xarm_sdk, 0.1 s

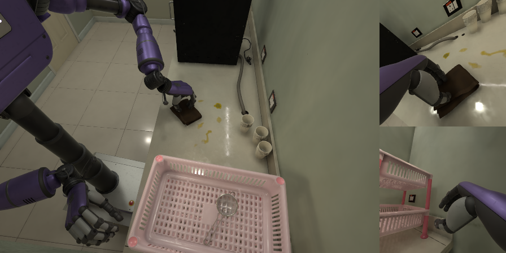R 499 -307 164, 87 -22 -45, 22 -63 74, 50, tips 26 44 218, 37 120 220, 7 120 219, -22 121 213, -48 125 191. L 612 462 39, 3 2 -100, -75 -66 -3, 46, tips 26 -45 218, 41 -118 219, 11 -118 218, -17 -70 116, -37 -68 104. Camera 837 -336 1031, -13 54 -83, 98 21 -1
right.set_servo_cartesian([498.8, -307.0, 163.6, 120.9, -30.0, 59.1])
right.set_gripper_position(251)
right.move_thumb(26.0, 44.2, 217.6)
right.move_index(36.6, 120.1, 219.6)
right.move_middle(7.2, 120.1, 218.8)
right.move_ring(-21.7, 120.6, 212.8)
right.move_little(-48.4, 125.0, 191.0)
left.set_servo_cartesian([612.0, 462.2, 38.7, -178.2, -0.4, -48.7])
left.set_gripper_position(234)
left.move_thumb(26.2, -45.2, 218.0)
left.move_index(41.2, -117.6, 219.3)
left.move_middle(11.5, -117.7, 218.5)
left.move_ring(-17.0, -70.4, 115.5)
left.move_little(-37.1, -68.5, 104.0)

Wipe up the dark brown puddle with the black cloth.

right.set_servo_cartesian([498.9, -307.0, 163.5, 121.0, -29.9, 59.1])
right.set_gripper_position(252)
right.move_thumb(26.0, 43.9, 217.7)
right.move_index(36.5, 120.3, 219.0)
right.move_little(-48.4, 124.8, 191.0)
left.set_servo_cartesian([613.0, 479.0, 37.0, -178.3, 0.0, -48.6])
left.set_gripper_position(239)
left.move_thumb(25.6, -44.9, 218.4)
left.move_index(41.0, -117.8, 219.3)
left.move_middle(11.4, -118.6, 218.5)
left.move_ring(-17.1, -70.5, 115.0)
left.move_little(-36.6, -68.5, 103.9)
